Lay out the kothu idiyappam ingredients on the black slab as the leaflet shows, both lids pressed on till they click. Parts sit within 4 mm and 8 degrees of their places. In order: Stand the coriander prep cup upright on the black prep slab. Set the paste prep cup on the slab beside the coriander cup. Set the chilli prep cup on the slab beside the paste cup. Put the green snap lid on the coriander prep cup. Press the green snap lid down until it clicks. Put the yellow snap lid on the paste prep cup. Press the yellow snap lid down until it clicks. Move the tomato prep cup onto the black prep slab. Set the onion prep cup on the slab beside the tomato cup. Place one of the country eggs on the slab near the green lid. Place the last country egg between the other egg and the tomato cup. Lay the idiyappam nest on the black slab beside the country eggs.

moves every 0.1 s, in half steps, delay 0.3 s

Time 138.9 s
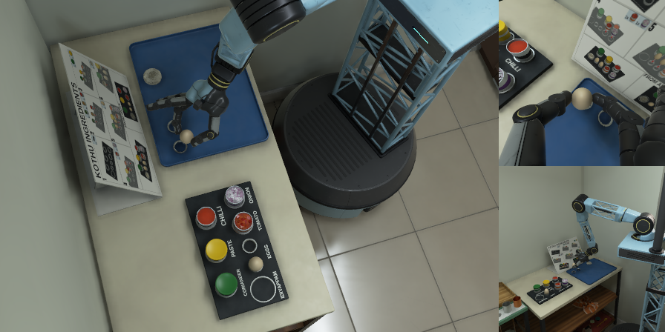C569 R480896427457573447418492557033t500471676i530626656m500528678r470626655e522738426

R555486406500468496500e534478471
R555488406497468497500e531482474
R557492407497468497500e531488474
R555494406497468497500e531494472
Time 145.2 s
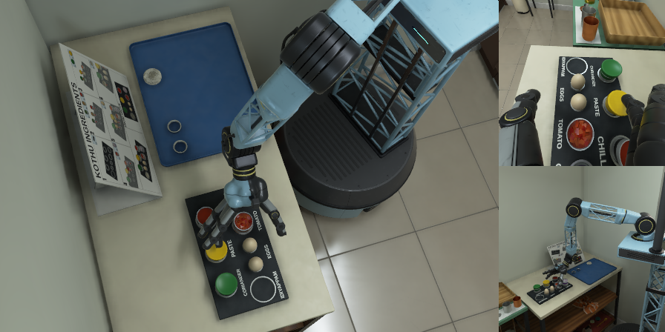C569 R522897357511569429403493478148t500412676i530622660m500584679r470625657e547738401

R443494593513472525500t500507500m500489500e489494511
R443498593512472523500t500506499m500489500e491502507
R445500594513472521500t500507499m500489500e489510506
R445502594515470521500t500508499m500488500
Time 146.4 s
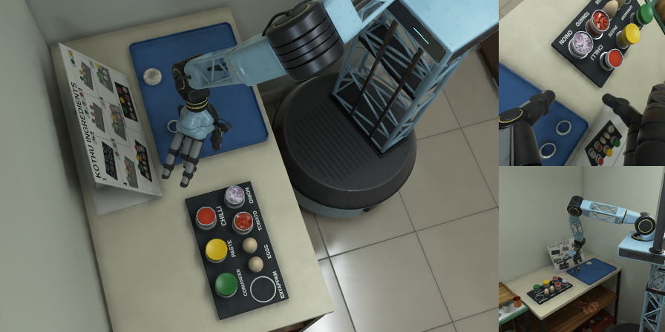C569 R489895414509590456445468423084t500440676i530622660m500548677r470625657e539739407

R444510591516468513500t500508500i500500499m500486498r500495504
R443510593516466513500t500502500i500503497m500501500r500501500
R446510592517466511500t500504497i500505496e478540517
R446508592515466511500i500505496m500508501e477542518
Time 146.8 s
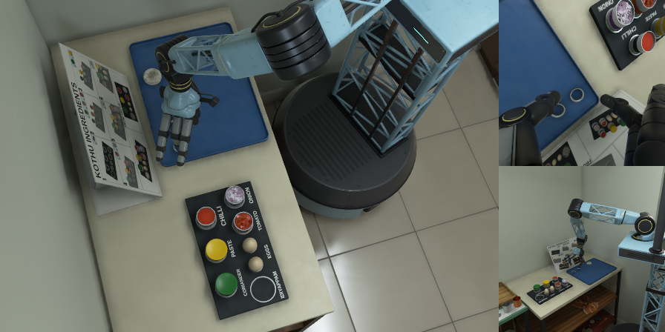C569 R477897433508594468469472409070t500450675i530622660m500543674r470625657e534745410

R446510592516466509500i500505496r500501499
R443512593516466509500
R443514593516464509500
R446514592515464506500
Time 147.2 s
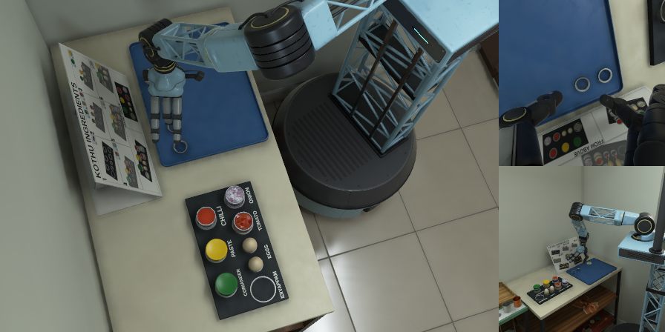C569 R465899453506598480495481402066t500454673i530623658m500543674r470625657e529753415

R447514588516466504500
R451516584514470504500
R463516562511476505500
R476512542507484503500
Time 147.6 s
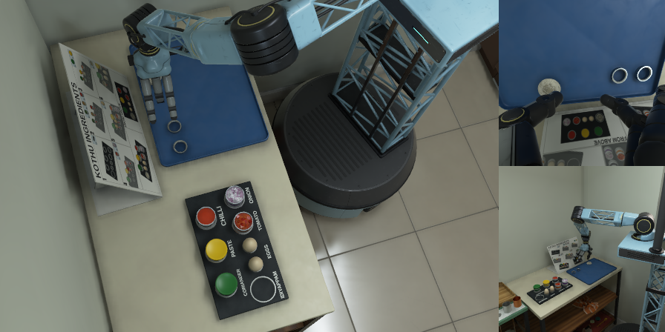C569 R452902475505600494525493403066t500454672i530625657m500544674r470625657e520764424

R489508517
hold
R500500500
hold
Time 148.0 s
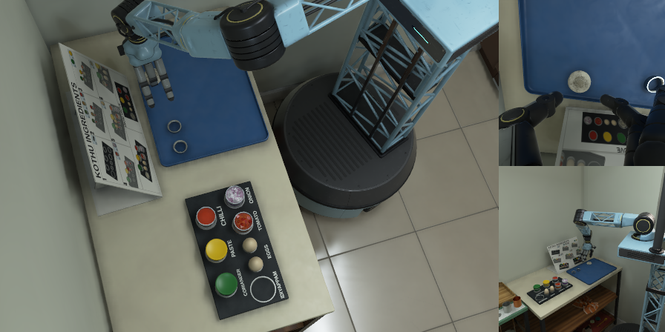C569 R445905487504600501539499408066t500454672i530625657m500544674r470625657e517768429

hold
hold
R504510500
R508522501
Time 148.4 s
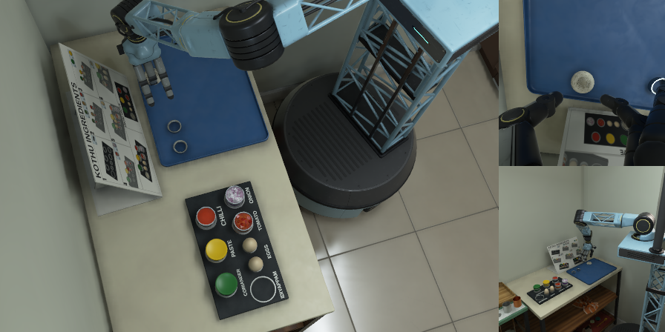C569 R445905488504600501539500408066t500454672i530625657m500544674r470625657e517769429

R514540504
R516550504
R513548505
R507538503
R504526502
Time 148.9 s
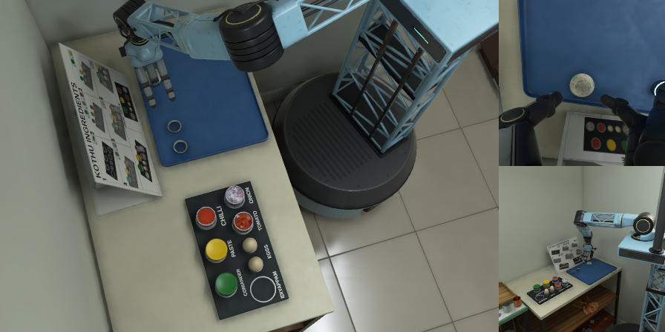C569 R446909488504600501539500408066t500454672i530625657m500544674r470625657e517772430

R503518499
R500508500
hold
hold
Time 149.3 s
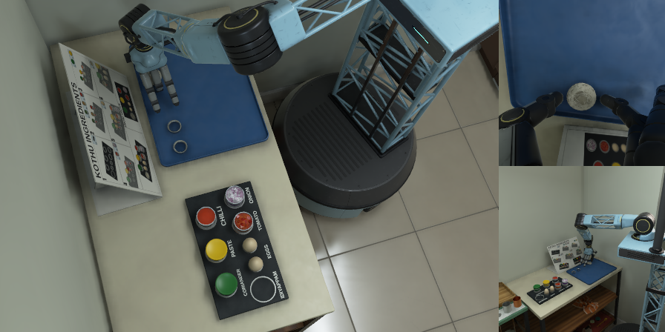C569 R448918489504600501539500408066t500454672i530625657m500544674r470625657e516777431

R500508500t500503495m500497495
R501510498500498500500t500507489m500493489
R501512498t500510486m500490487
R501510498500500500500t500511490m500490491
